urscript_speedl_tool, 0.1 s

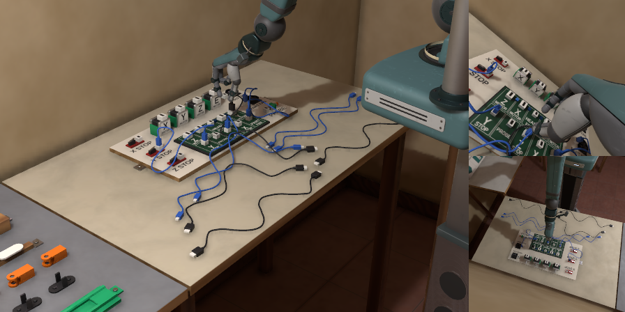R -28 727 1627, -6 100 -2, -76 -3 65, 11, tips 15 28 124, 15 65 125, 6 43 73. Base. Camera 867, 0 49 87, 100 1 0

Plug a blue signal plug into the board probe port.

speedl(in_tool([0.198, -0.109, -0.017, 0.02, 0.10, -0.28]), a=5)
rq_move(229)
set_thumb([0.000, 0.000, 0.000])
set_index([0.000, 0.000, 0.000])
set_middle([0.000, 0.000, 0.000])
set_base([0.000, 0.000, 0.00])
